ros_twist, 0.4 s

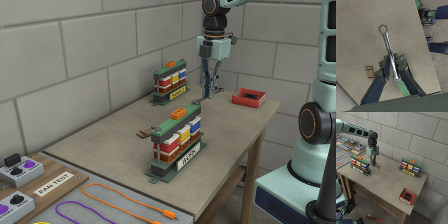R 418 54 172, 5 0 -100, -97 -25 -5, 13. Base. Camera -319 717 530, 76 -51 -40, -56 -83 0

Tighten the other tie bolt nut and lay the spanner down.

twist: {linear: {x: -0.033, y: 0.001, z: 0.001}, angular: {x: 0.01, y: 0.00, z: -0.40}}
gripper: {position: 0.000}
cmd_vel: {linear: {x: 0.000, y: 0.000}, angular: {z: 0.000}}
